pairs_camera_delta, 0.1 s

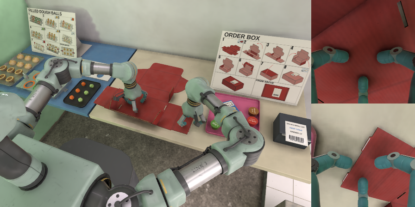R 161 86 936, 0 62 78, -91 -33 26, 40, tips 0 -28 133, 24 15 132, -24 14 133. L -103 10 1045, 10 65 75, -90 -26 35, 52, tips 0 33 134, 30 -17 134, -30 -17 135. Base. Camera 1593, -8 -65 -76

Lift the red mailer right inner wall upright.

R: position x=-1 y=+7 z=+14 rotation rx=+0.0 ry=-0.3 rz=-0.3 grip=+1 thumb thumb_x=+0 thumb_y=-1 thumb_z=+0 index index_x=+0 index_y=+0 index_z=+0 middle middle_x=+0 middle_y=+0 middle_z=+0 | L: position x=+1 y=+16 z=+17 rotation rx=+0.1 ry=-1.0 rz=+0.9 grip=+21 thumb thumb_x=+0 thumb_y=+0 thumb_z=+1 index index_x=+8 index_y=-9 index_z=+8 middle middle_x=-15 middle_y=-12 middle_z=+6 | base forward=+0 left=+0 turn_left=+0.0
